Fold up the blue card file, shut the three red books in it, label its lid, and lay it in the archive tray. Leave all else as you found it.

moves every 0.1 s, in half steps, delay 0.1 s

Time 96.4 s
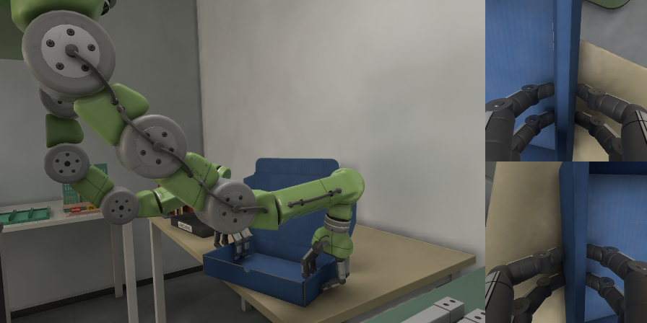C504 R547592444483598514425478562016t518494639i518525645m482526644r482494645e490530399 L490592499517597486424522561020t518517645i518481645m482481645r482517645e413542470

Ri500466485m500466485 L497498500t500489495i500519492m500518492r500481491
R499498499i500470487m500470487 Lt500488495i500520492m500519492r500479491
Ri500476489m500475489r500536472 Lt500487495i500521491m500520492r500478490
R496498499i500480491m500480491r500535473 L497500500t500486494i500522490m500521491r500477489
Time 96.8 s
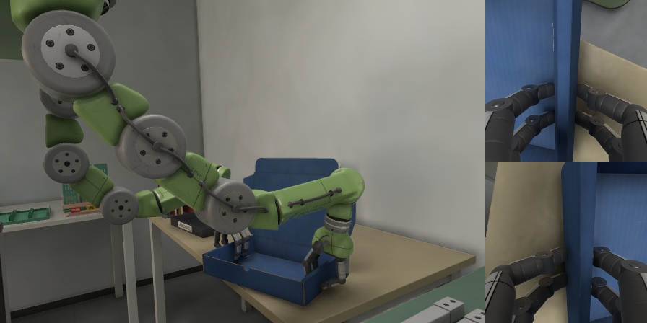C504 R548592444483598513425478562004t518496638i518516642m482516642r482497643e490530399 L490591499517597486424522561019t518516644i518482645m482482645r482516645e413542470

L496500499i500523490m500522491r500476489
R496496499 Lt500485493i500525489m500523490r500475488
Rr500534474 Lt500484493m500524489r500474487
Lt500483492i500526488m500525489r500472486
